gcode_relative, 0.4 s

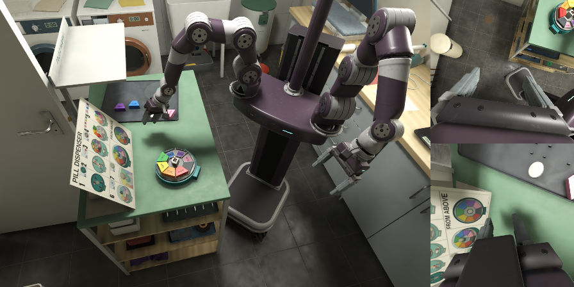R 351 -517 101, 32 -36 -88, -86 29 -43, 44. L 350 259 308, 33 -28 -90, -64 -77 1, 94. Base. Camera 912 165 1009, -54 -30 -79, -54 84 4

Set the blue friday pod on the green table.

T1 G91 G1 X-26.7 Y-43.0 Z-5.2 A-11.1 B5.0 C10.3 S52.1
